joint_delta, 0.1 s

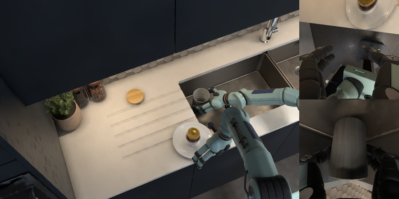R joints 10 73 21 73 -37 0 -110, 852 -6 792, 59 50 -64, -65 76 0, 85, tips 0 -55 176, 15 54 178, -15 51 178. L joints -74 24 -58 116 -39 78 104, 433 187 1092, -5 31 -95, 17 -93 -31, 94, tips 0 59 176, 15 -58 178, -15 -57 178. Torso joints 518. Camera 20 539 2460, 49 -14 -86, -37 -93 -6

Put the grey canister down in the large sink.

R501504499498499496500485t500533495i500473496m500474496 L500500500500500500500501t500500500i500500500m500500500
